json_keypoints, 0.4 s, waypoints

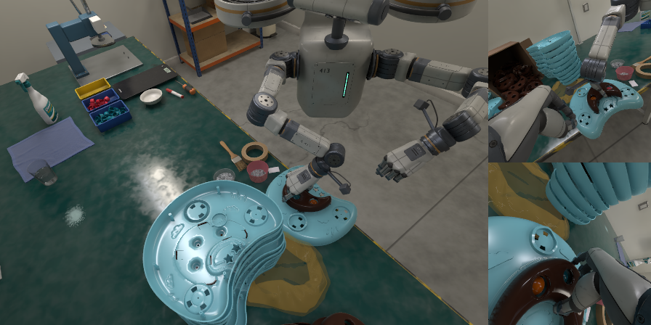R 433 -109 55, -26 -14 -96, 54 -84 -2, 55, tips 15 -1 125, 15 94 126, 6 45 63, -10 43 56, -22 41 51. L 447 131 221, -16 -29 -94, -58 80 -15, 0, tips 15 -39 124, 17 -51 125, 6 -44 69, -10 -41 61, -21 -40 55. Camera 1032 -115 904, -64 -18 -74, -15 98 -10
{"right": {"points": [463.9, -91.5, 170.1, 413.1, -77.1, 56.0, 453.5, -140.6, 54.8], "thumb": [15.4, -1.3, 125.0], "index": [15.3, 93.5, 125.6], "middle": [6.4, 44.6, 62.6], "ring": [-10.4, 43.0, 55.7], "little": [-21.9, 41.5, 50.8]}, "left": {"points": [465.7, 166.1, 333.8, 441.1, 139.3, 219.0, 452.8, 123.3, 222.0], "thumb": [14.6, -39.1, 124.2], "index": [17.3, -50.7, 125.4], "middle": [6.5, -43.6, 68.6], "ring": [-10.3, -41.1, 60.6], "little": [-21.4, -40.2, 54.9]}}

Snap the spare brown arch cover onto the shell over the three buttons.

{"right": {"points": [463.9, -91.2, 163.1, 417.3, -83.4, 48.8, 449.4, -133.9, 47.9], "thumb": [15.9, 18.9, 125.9], "index": [16.0, 74.4, 126.6], "ring": [-10.7, 43.3, 55.3], "little": [-21.3, 41.1, 51.3]}, "left": {"points": [465.8, 166.2, 334.1, 441.1, 139.4, 219.3, 452.8, 123.4, 222.3], "thumb": [14.7, -42.6, 123.1], "index": [17.7, -47.8, 124.4], "middle": [6.5, -43.6, 68.5], "ring": [-10.5, -41.3, 60.2], "little": [-20.9, -40.2, 54.9]}}
